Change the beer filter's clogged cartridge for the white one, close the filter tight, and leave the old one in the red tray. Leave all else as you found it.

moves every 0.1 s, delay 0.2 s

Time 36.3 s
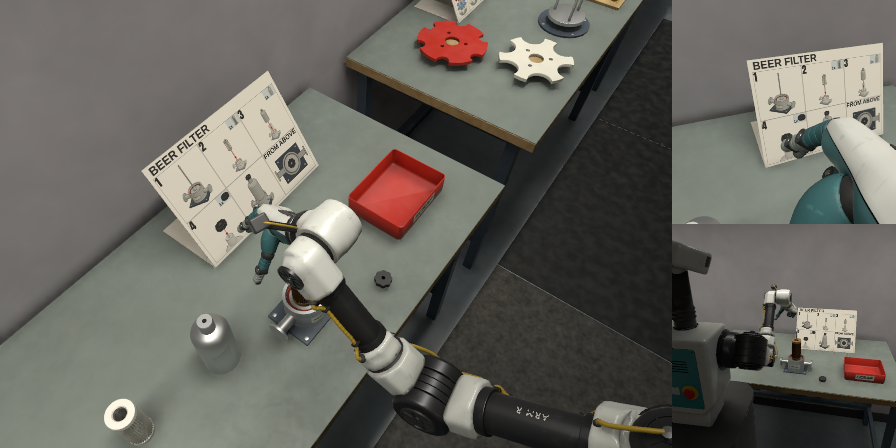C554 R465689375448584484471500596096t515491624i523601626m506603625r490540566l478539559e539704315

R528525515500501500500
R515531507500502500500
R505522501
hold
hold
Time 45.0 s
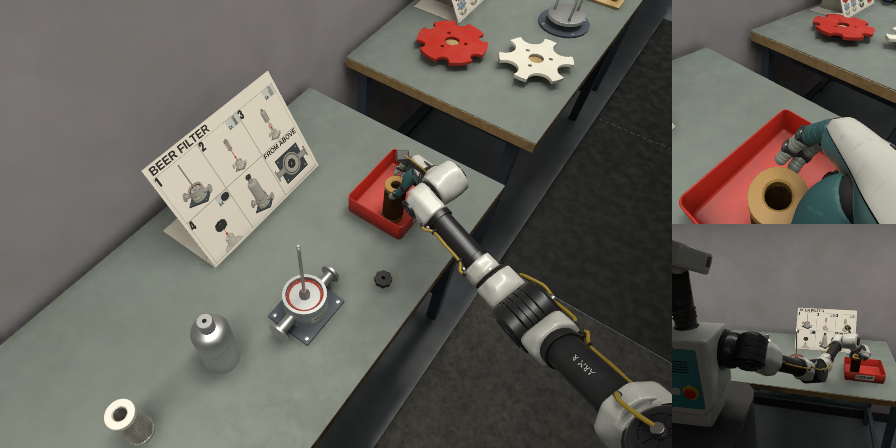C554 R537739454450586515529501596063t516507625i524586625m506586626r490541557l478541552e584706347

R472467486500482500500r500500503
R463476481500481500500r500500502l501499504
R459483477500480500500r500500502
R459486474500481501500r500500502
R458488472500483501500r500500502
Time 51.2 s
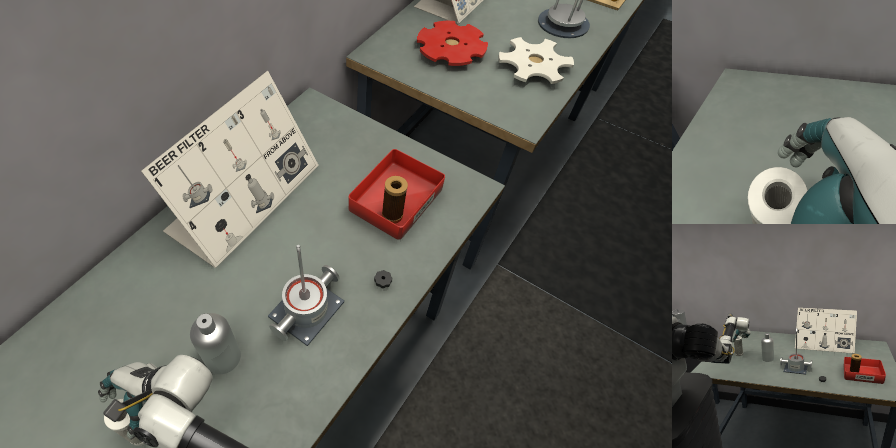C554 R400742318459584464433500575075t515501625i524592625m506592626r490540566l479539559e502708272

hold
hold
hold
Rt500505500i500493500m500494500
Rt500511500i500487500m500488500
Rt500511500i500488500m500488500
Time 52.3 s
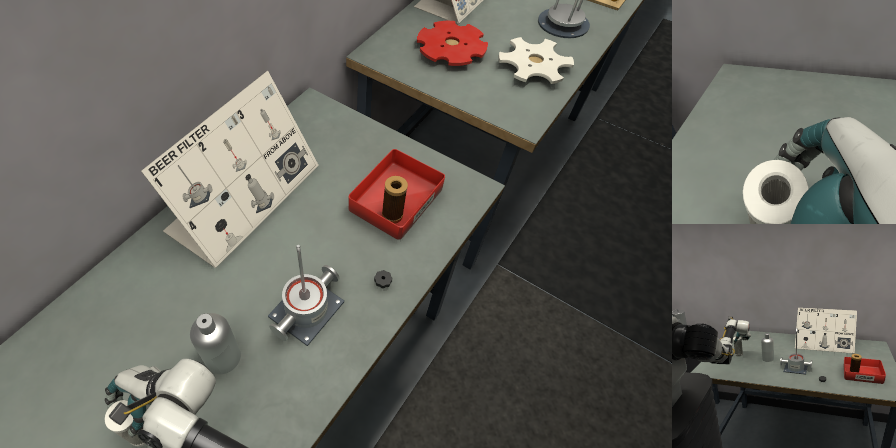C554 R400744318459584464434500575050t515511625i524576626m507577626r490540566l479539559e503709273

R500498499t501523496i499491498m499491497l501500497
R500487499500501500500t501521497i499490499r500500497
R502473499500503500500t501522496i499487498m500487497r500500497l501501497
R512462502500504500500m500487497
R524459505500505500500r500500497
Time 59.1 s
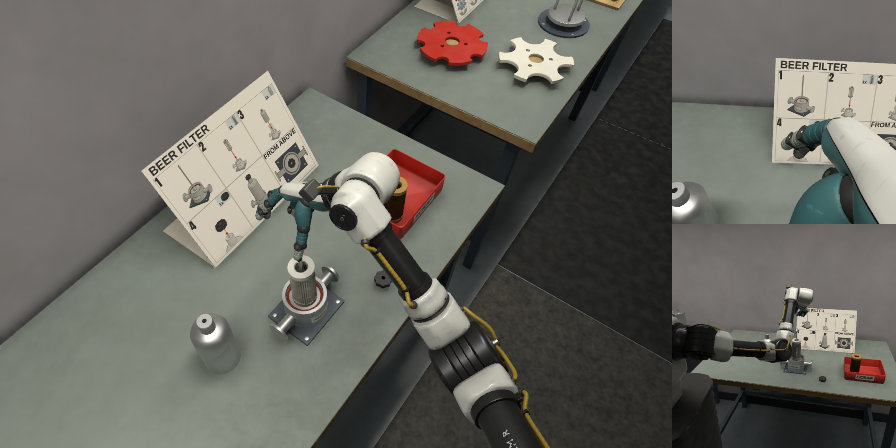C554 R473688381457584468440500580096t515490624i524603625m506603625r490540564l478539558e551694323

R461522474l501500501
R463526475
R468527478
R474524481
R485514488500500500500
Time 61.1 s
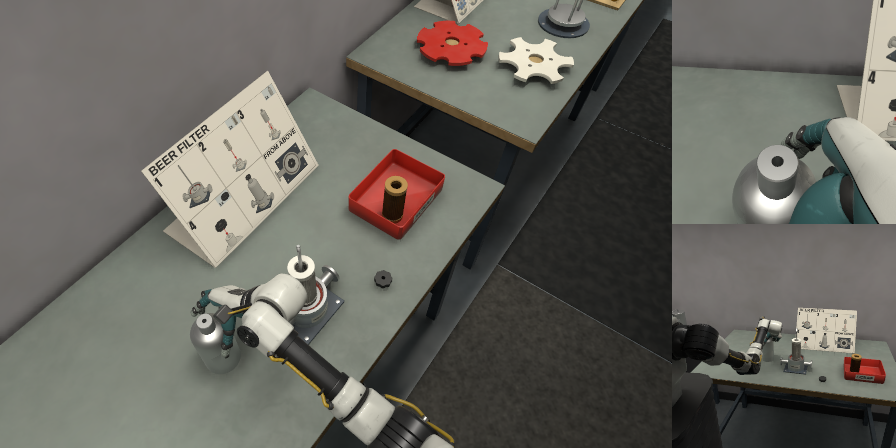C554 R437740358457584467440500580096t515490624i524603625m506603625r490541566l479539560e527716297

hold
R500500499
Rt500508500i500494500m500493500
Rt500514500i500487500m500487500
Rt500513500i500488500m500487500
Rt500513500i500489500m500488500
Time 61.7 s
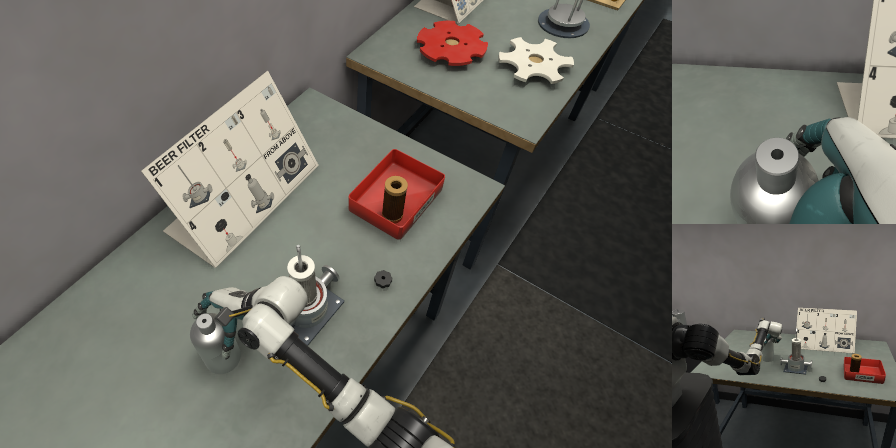C554 R437741358457584468440500580088t515495624i524599626m506599625r490541566l479539560e527717296

Rt500503500i500499500m500499500
Rt501514501i499494501m500495500r500500499l500500499
Rt501527499i499488501m500489499r500500497l500500497
Rt502536496i499483500m500484498
R500498499t502534496r500500497l501500497
R500487499t502534496i499482500m500483498r500500497l501501497
R500472499
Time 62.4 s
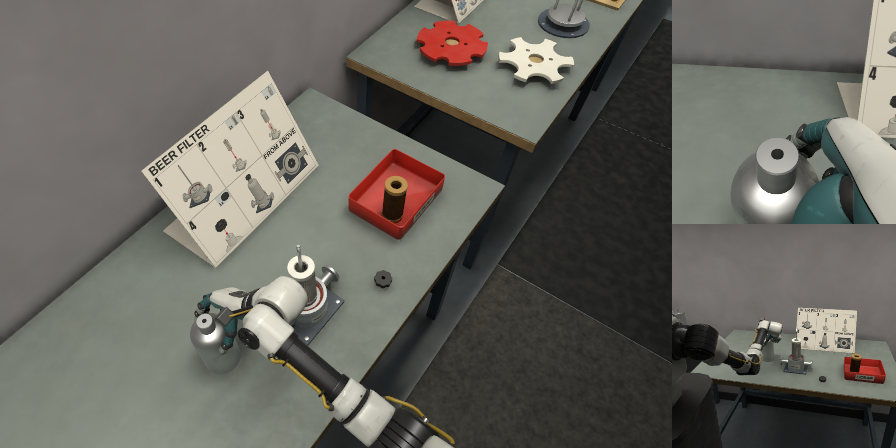C554 R437741358457584468440500580072t515504624i524592626m506591625r490540563l479539557e527717296

R501454500t504534496r500500497l500500498
R504445501500500501500l500500498
R508442504t505534496r500501497l500500498
R511444506
R515446508
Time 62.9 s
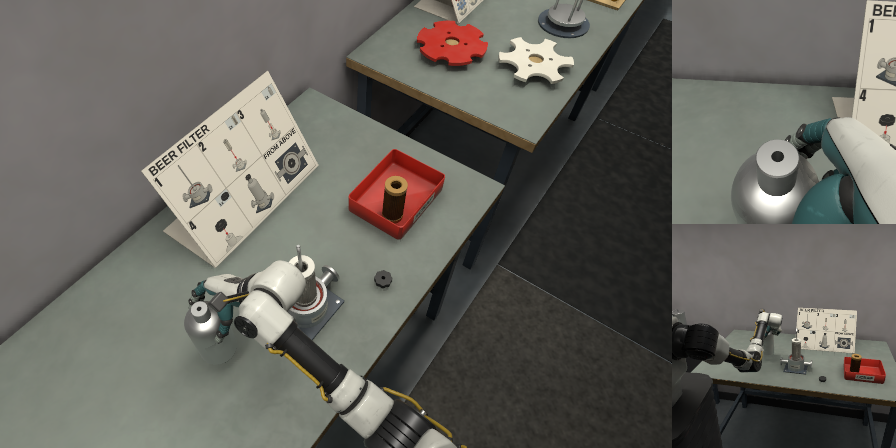C554 R437725358456584468441500580072t513504624i524591626m506591625r490540559l479540554e526713299

R518449509i498483499r499501498l500501499
R522450511
R525451513
R528454516t505534496m500484498r500501499l500501499
R530457517
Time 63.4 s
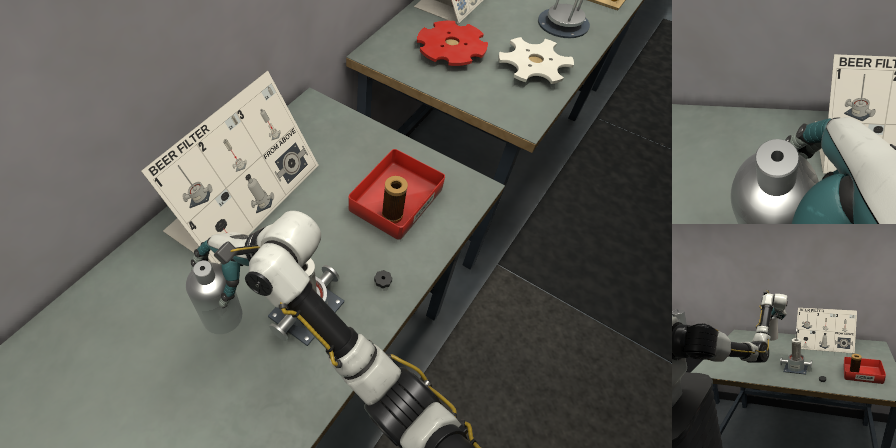C554 R446697364456584468441500580072t514504625i524591625m506591625r490542556l479541552e527703309

R533460518
R536462520
R538466521
R540470522
R540479522
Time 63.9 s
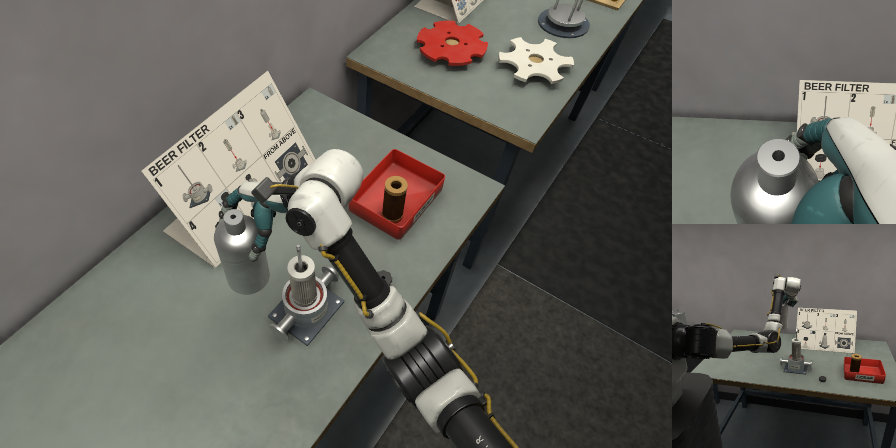C554 R462675374456584467440500580072t515504625i523591625m505591625r490543556l478542551e534689320

R538489521
R527501515
R515509507
R505509501
hold
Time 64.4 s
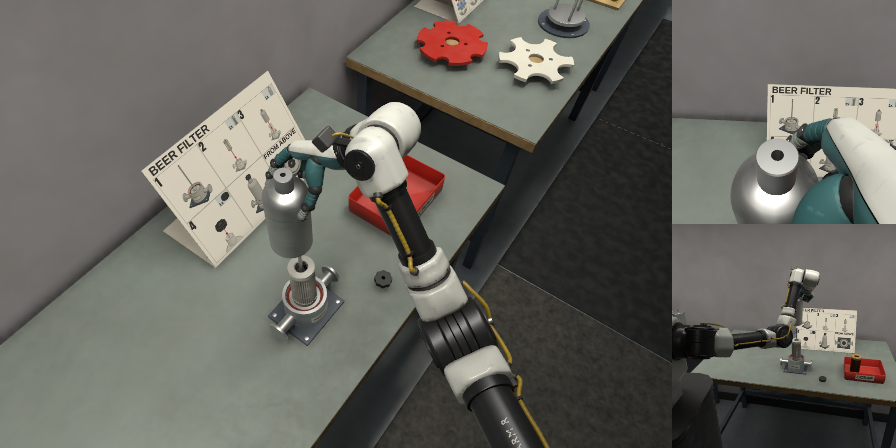C554 R481667386456584467440500580072t515504625i523591625m505591625r490543556l478542551e546680327

hold
R501498498
hold
hold
R502498498
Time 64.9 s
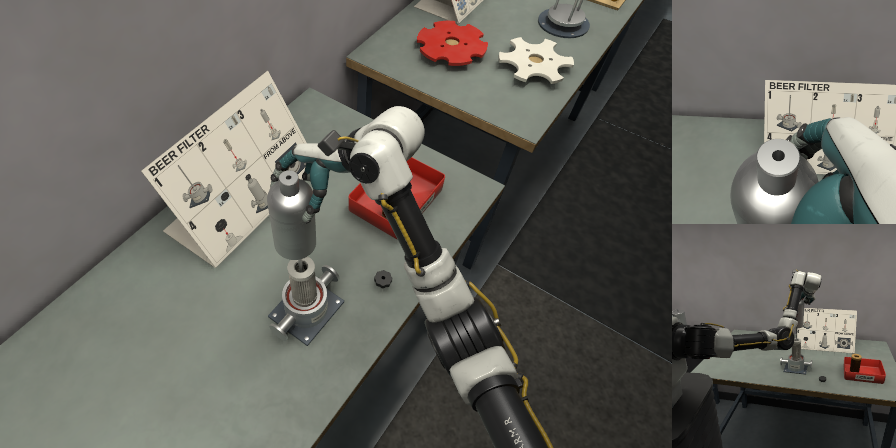C554 R482670386456584467440500580072t515504625i523591625m505591625r490543556l478542551e548681327

hold
hold
Rt503534495i499483500
hold
hold
R501519498501500499500
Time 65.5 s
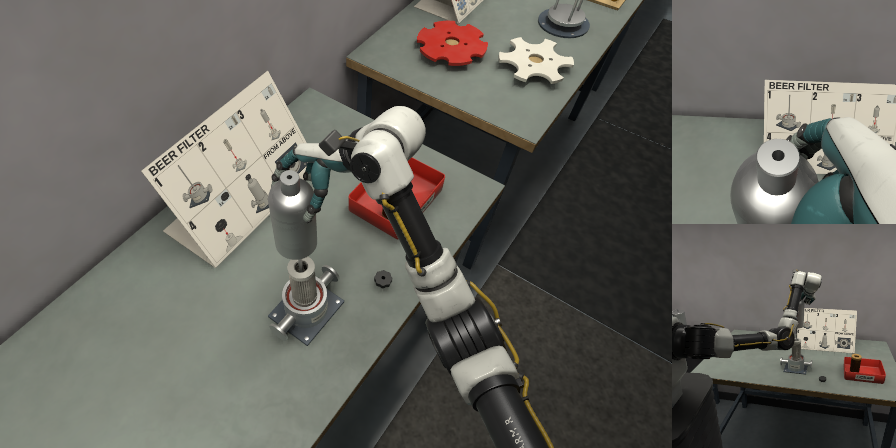C554 R483670387456584467440500580072t515504625i523591625m505591625r490543556l478542551e548681327

R501539498
R501552498
R501552498
R501551498500500500500
R501549497
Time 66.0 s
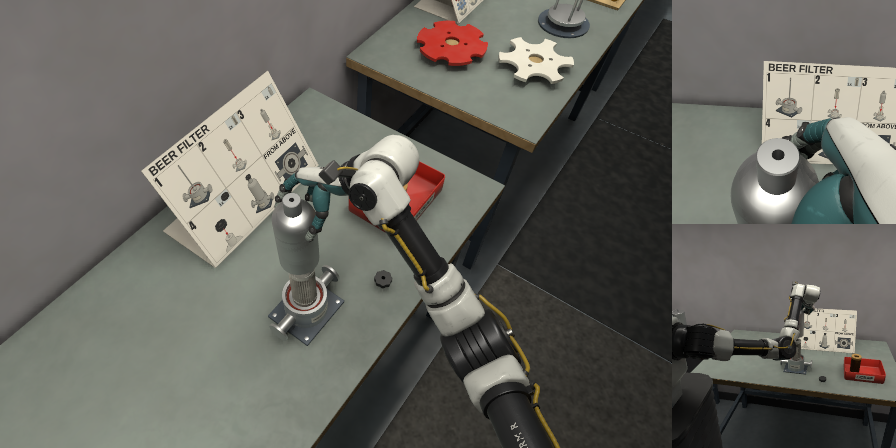C554 R483687387457585468440500580071t515504624i523591625m505591625r490543556l478542551e555689326

R501543498
R501534499
R501528499
R501523498
R500520498
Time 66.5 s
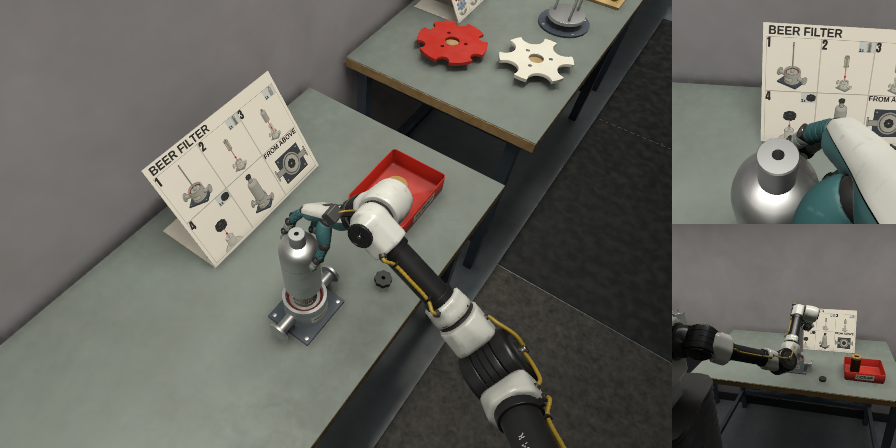C554 R483711387457584468440500580071t515504624i523591625m505591625r490543556l478542551e564699322

R500516498
R501513498t502534496i499482500
R501510499
R501507499
R501505499
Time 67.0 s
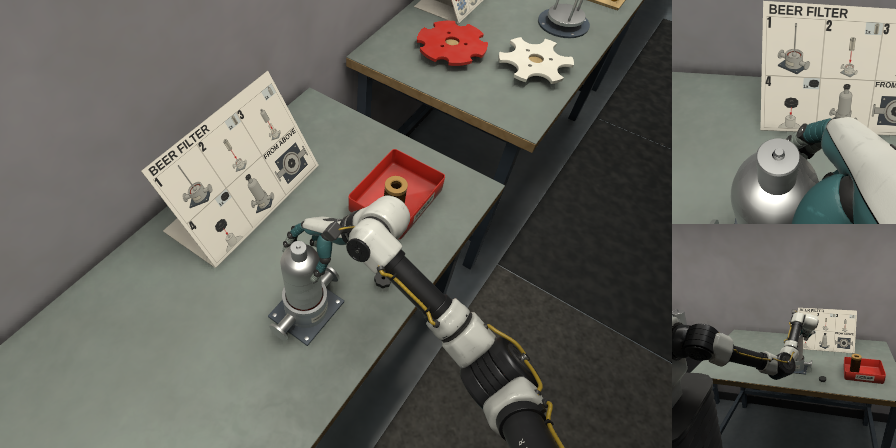C554 R483721386457584468440500580071t514504624i524591625m505591625r490543556l478542551e565703320

R500503499
R500502498
R501500498
hold
hold
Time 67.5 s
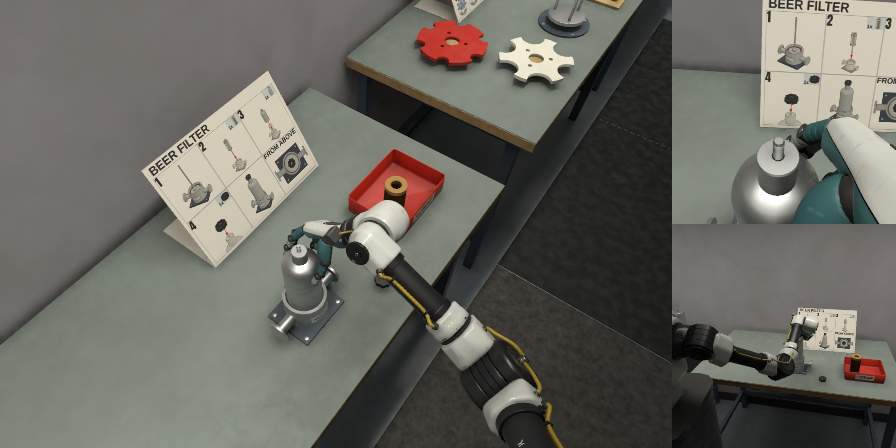C554 R483724386457585468440500580072t514504624i524591625m506591625r490543556l478542551e565704319

R500501498t503526498i499487500m500488499
R500500498t501509500i500496500m500496500
R500499498t500499500i500501500m500501500
R500496498t500497500i500503500m500503500
R500483498501502500500t500495500i500505500m500504500
R500467498501504500500t501486499i500511500m500514500r500500503l500499504
R501455498500507500500t501489499i500507500m501510500r500499503l500499503
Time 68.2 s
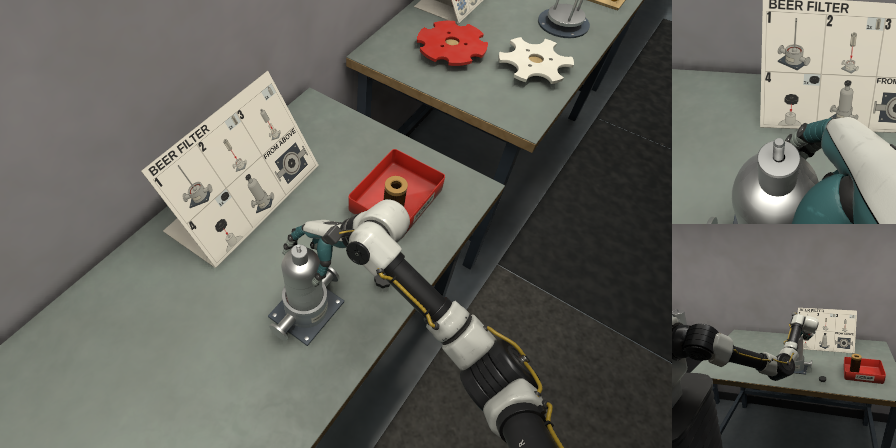C554 R483722386457584468441500581077t514501624i524594625m505594625r490543556l478542551e565704319

R501449499500509499500i500504500m501505500r500498507l501498506
R505448500501508497500t501500500r500499504l500499503
R511458503503507495500r500500504l500500503
R524488508504504493500r500500502l500500502
R535517513504502492500r500500502
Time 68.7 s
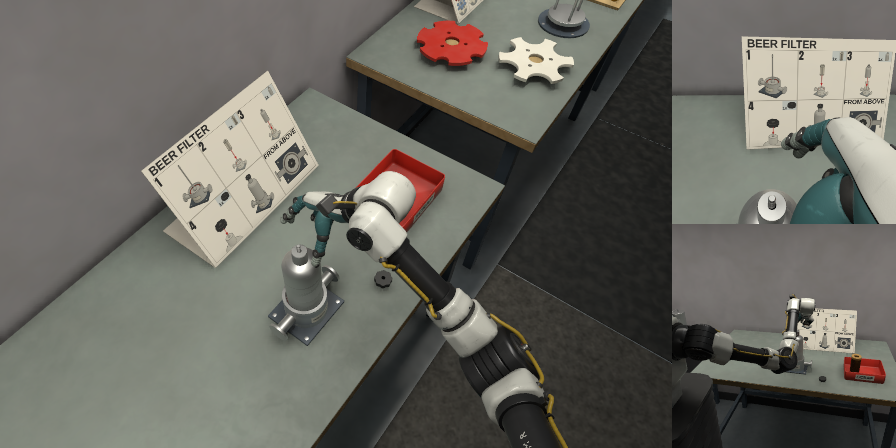C554 R485697387456586476452500588096t515490623i524603625m506604625r490541562l478540557e564698323

R541533515504500491500r500500502
R540537514505500491500r500500502l501500501
R535539512505500491500
R533541511505500491500r500499501
R531543511505500491500
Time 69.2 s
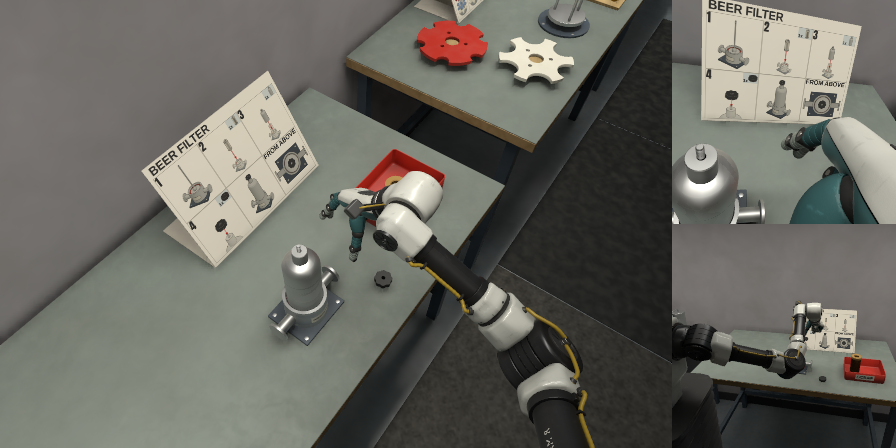C554 R504709395469594484455500589096t515490624i524603625m506603626r490541565l479539559e579694323

R530545511504500491500
R527547510504500491500
R526549510505500491500
R522551508505500491500
R518551506505501491500
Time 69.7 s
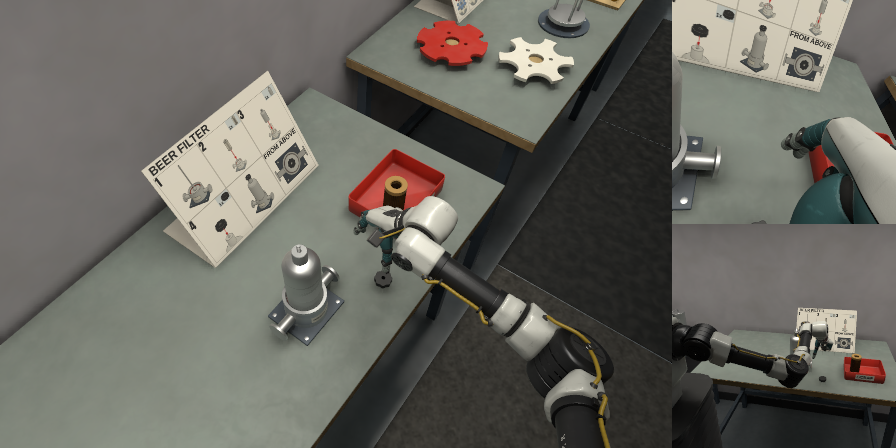C554 R521733401485599492455500589096t515490624i524603625m506603626r490540566l479540559e589695320

R512550504505501492500
R506543502504500493500
R502526500502500495500
R500509499501500498500
R500501499
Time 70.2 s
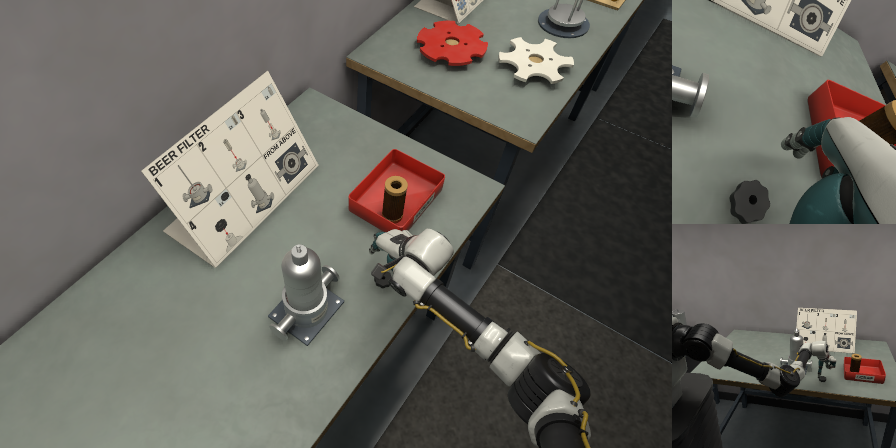C554 R529758404499600499455500589096t515490624i524603625m506603626r490540566l479540559e584707315

hold
hold
hold
R498501499
R497501500
hold
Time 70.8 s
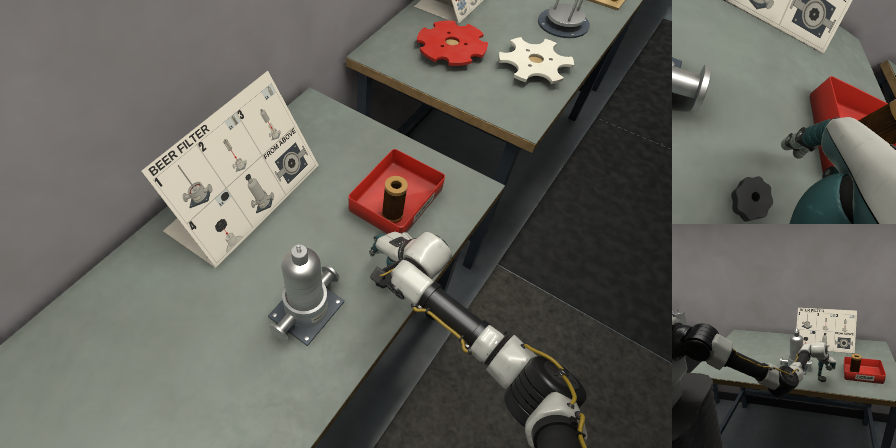C554 R529759404500600500455500589096t515490624i524603625m506603626r490540566l479540559e583709314

hold
hold
R497513497t500513501i500491500m500490500
R495524495t500515501i500489500m500489500
R495525496t500513500i500490499m500489499
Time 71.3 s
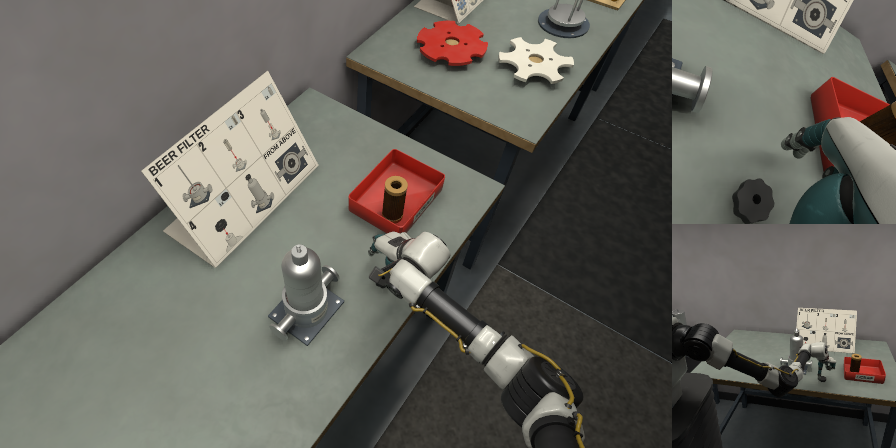C554 R529759405500600500455500589096t515490624i524603625m506603626r490540566l479540559e582709314

R498518498t500509500i500490500m500488500
R499510499t500504500i500498500m500497500
Rt500515499i499492500m500492499r500500498l500500499
Rt500503500i500499500m500498500r500501500l500500501
Rt500513499i500492500m500492499r500500498l500500499
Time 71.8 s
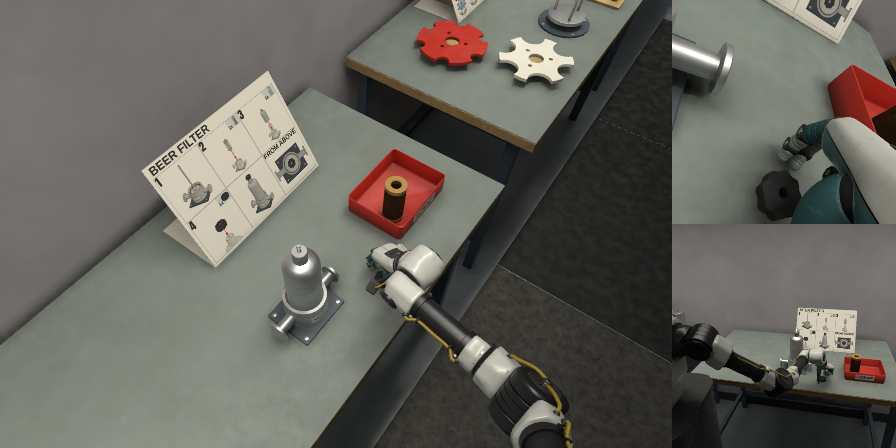C554 R527769403500600500455500589063t515508625i524587626m506587625r490540566l479540559e577714311

Rt500503500m500495501r500500501l500500501
Rt500510500i500488500m500488501
Rt500509501i500488500m500489501
Rt500509500i500488500m500488500
Rt500502499i500499500m500498499
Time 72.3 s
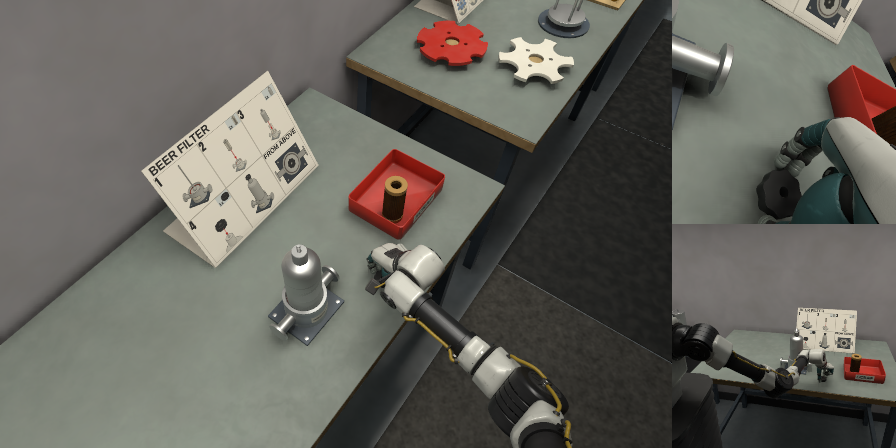C554 R527768404500600500455500589042t515520624i524578626m506578626r490540566l478539559e577714311

Rt501512496i499498498m500496497r500500498l500500498
Rt502519495i499495498m500494497r500500497l501500497
Rt501514497i499495499m500494498
R500498499t501513497i499493499m500491498r500500497l501501498
R499488499r500500497l501500498
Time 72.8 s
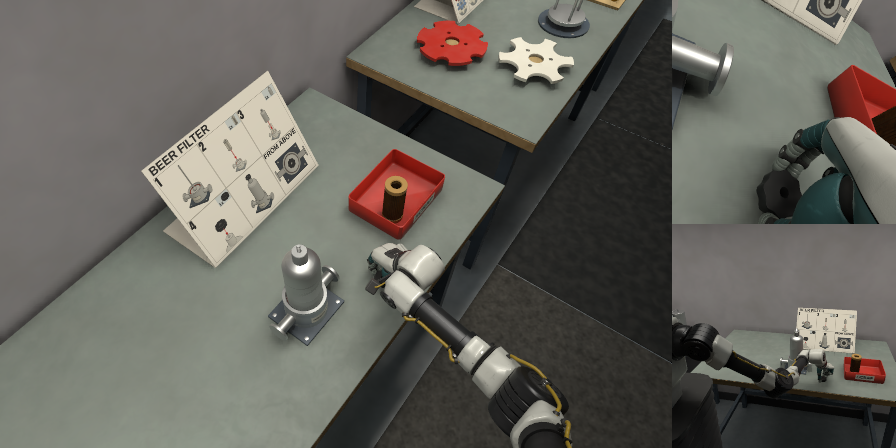C554 R527769404500600500455500589037t516522624i524574625m506575625r490540564l479540558e577714311

R499475499l500500498
R497462498500499500500r500500497l500500498
R494454496500498500500
R488450495500496500500t501515497i499493499r500501497l500501498
R484453493500494500500t501517496i499492498m499491497l500501498
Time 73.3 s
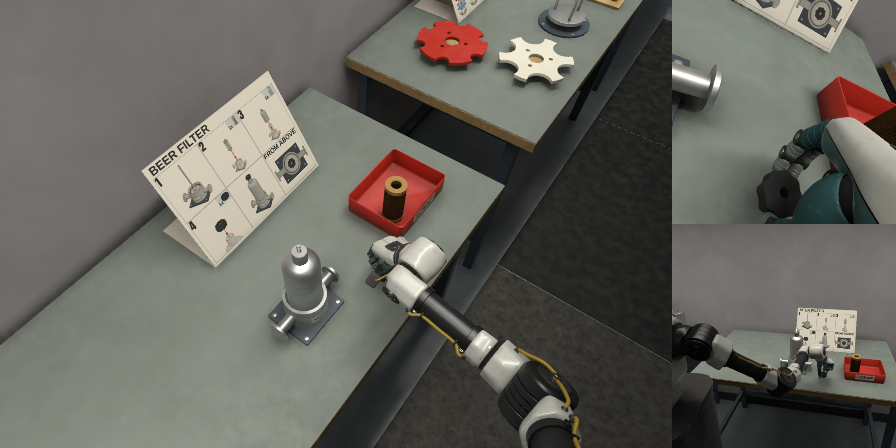C554 R527759403500600500455500589037t516522624i524573625m507574626r490540560l479540555e582710313

R479452492500492500500t501519495i499491498m499490497l500501498
R477454491499491500500t501517496i499492498m500491497r499501498
R475456490499491500500t501515497i500494499m500492498l500501499
R473457489500491500500t501514497r500501499
R471459488500490500500r500502499
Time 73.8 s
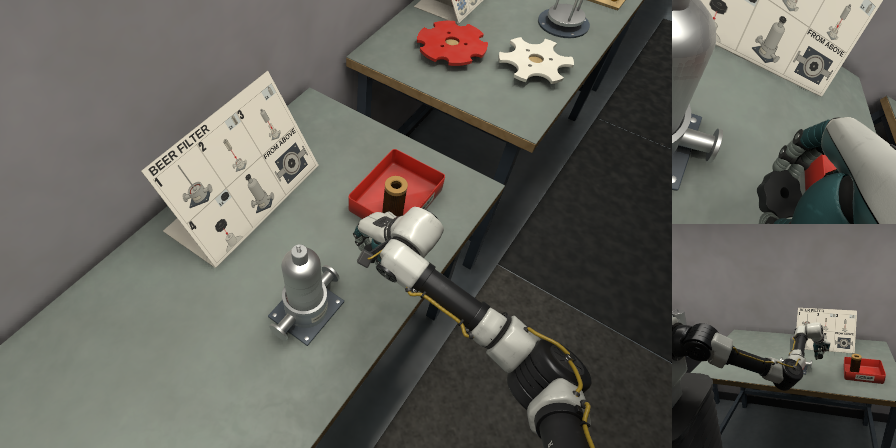C554 R518732400500600500444500583036t515522624i523573625m506574625r490541557l478541552e582701319

R469459487500489500500
R469462487500486500500
R469464487500484500500
R469467487500483500500
R468470487500482500500
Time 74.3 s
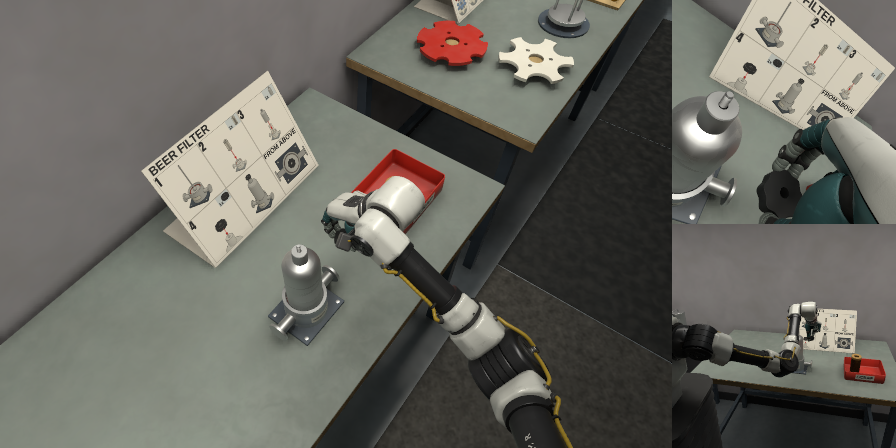C554 R502710394500600500428500570036t515522624i524573625m506574625r490543556l478542551e566699322

R468476487500483500500
R469481487500486500500
R476494489500490500500
R485506492500493500500
R495508496
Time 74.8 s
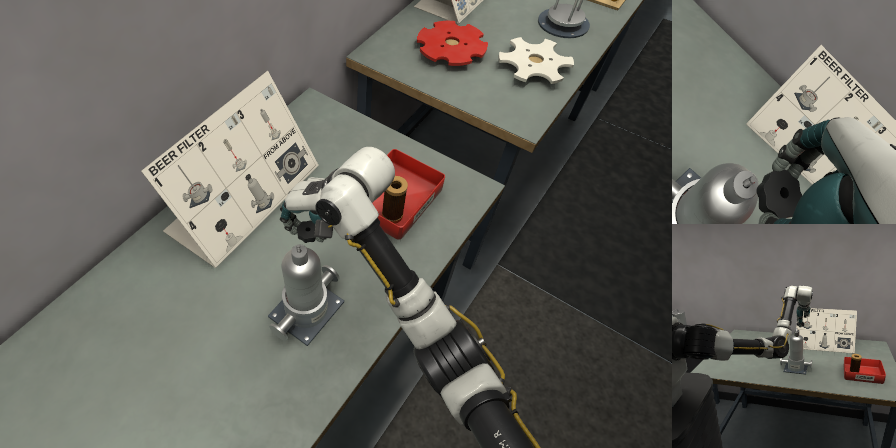C554 R485695388500600500410500545036t515522624i524573625m506574625r490543556l478542551e543691322

hold
hold
hold
hold
hold
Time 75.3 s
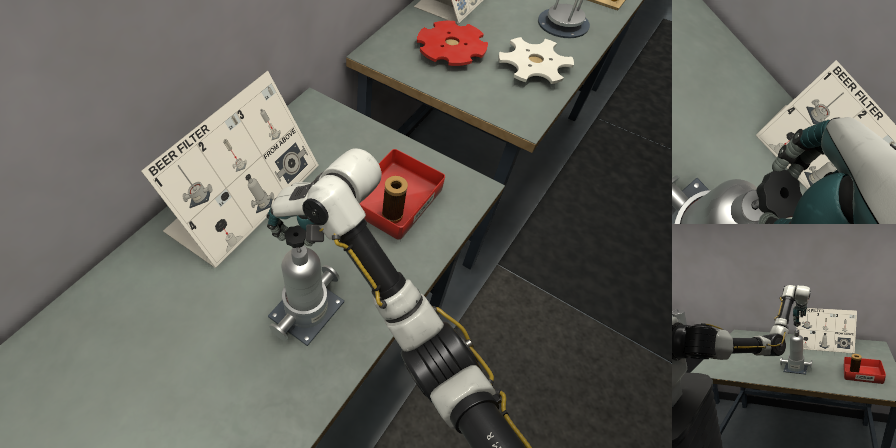C554 R481697386500600500408500539036t515522624i524573625m506574625r490543556l478542551e540691321

hold
hold
R501500498
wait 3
R501505498
R501511497
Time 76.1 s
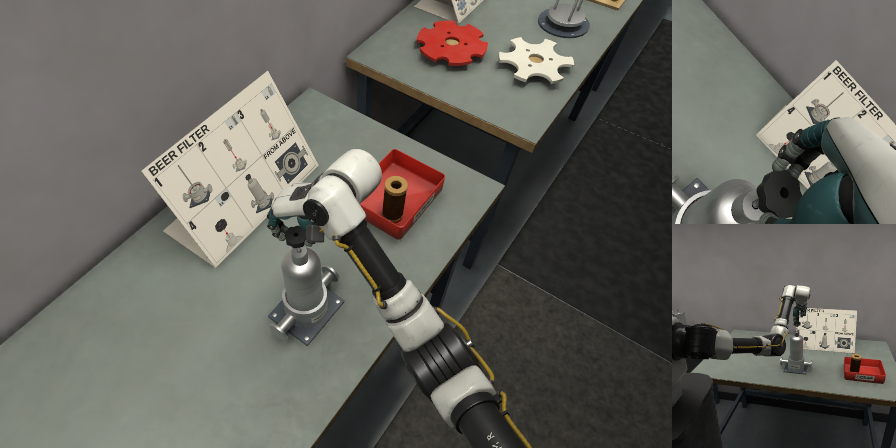C554 R481697386500600500408500539036t515522624i524573625m506574625r490543556l478542551e540692321

R501511497
R501509498
R500508498
R500507498
R500506499
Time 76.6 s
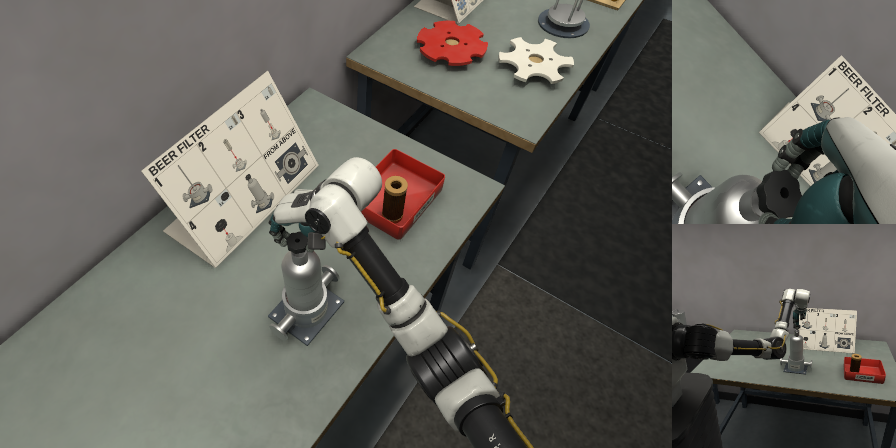C554 R482701385500600500408500539036t516522624i524573625m506574625r490543556l478542551e542694321

R500505499500503500500
R500503499500522500500
R499502499500542500500t501517496i498493499
R499502499500552500500t501519496i498492499m500491498
R499502499500554499500t501521495i498491498m500490497
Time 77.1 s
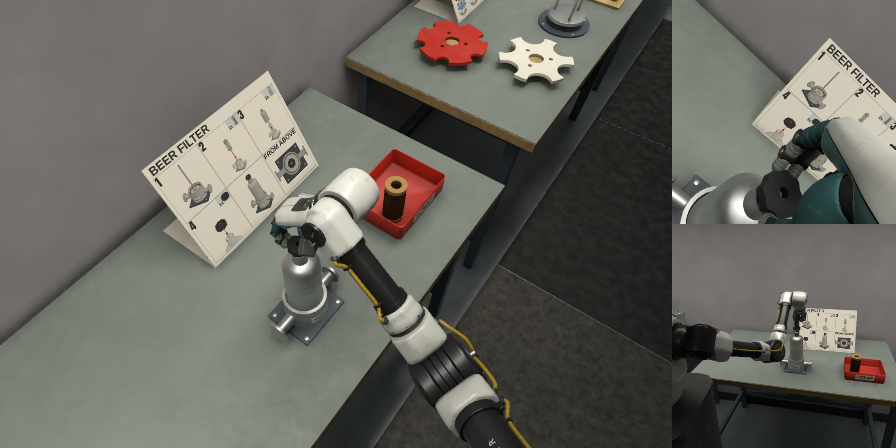C554 R482703385500600500418500558036t516522624i524573625m506574625r490543556l478542551e543698319

R499502500500555499500
R500502500501551499500
R500501499501531499500t502520495
R501501498500512499500
hold
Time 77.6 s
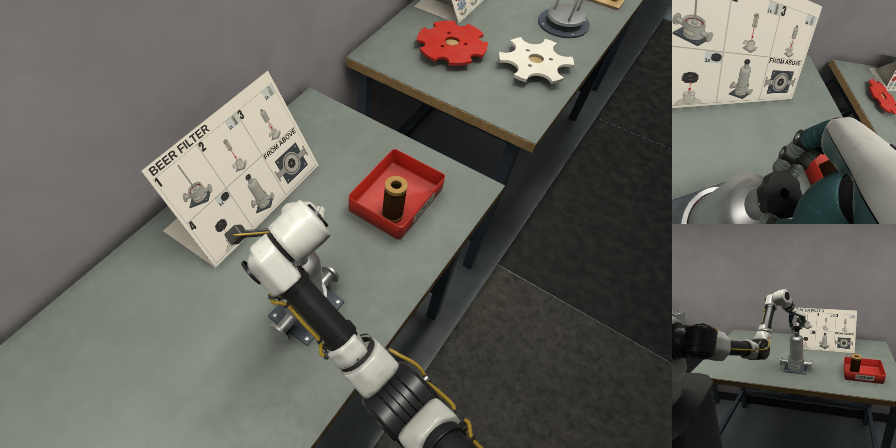C554 R481703385499600500498500600036t514522624i523572625m507574625r490543556l478542551e525701309

hold
R501503502t502516496i499494499m500492498
R502505505t500505499i500498499m500497499
R502506508t500499500i500502500m500502500
R501508512t500499500i500505500m500505500
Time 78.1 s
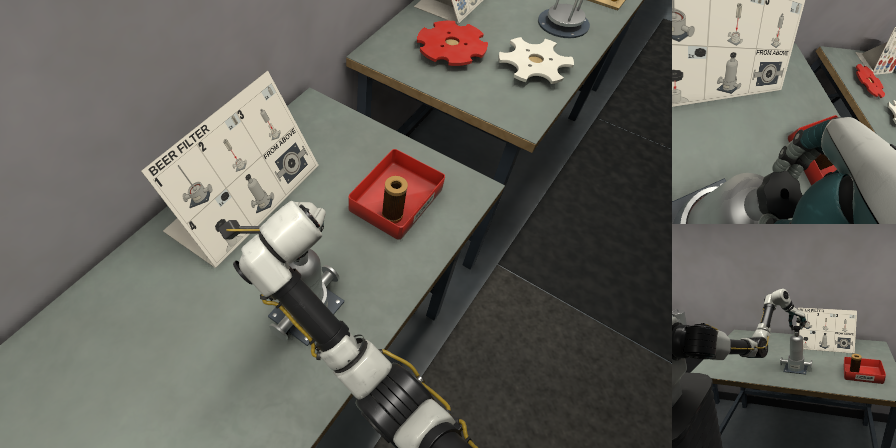C554 R481704386500600500502500600036t515520624i523571625m507573625r490543556l478542551e523700308

R493506513501497500500t499500500i500507501m500508501
R485503514501494500500t499502500i500506501r500498504l501498503
R485502517501493500500t501508500l500499503
R491501522501492500500t501512500i500502500r500498507l500499504
R503500522501492500500t498514500r500500504l500499502
